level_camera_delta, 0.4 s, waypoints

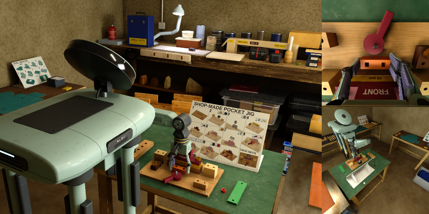R 108 806 1258, 1 100 1, -88 0 47, 71. Base. Camera 1691, 1 36 93, 100 -2 0

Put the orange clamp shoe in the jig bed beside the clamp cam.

R500510500500500499491 B500500500
